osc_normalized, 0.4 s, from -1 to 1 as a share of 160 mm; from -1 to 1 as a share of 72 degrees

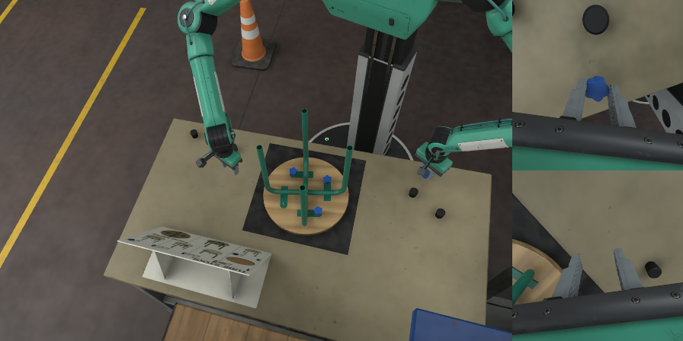R 514 -284 115, -1 1 -100, -14 -99 -1, 43. L 155 308 47, -1 0 -100, -30 -95 1, 28. Base. Camera 1001 336 1431, -35 -35 -87, -55 83 -12

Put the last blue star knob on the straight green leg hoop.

[0.000, 0.000, 0.000, 0.000, 0.000, 0.000, 0.23, -0.067, -0.016, 0.040, -0.007, -0.003, -0.118, 0.66, 0.000, 0.000, 0.000]
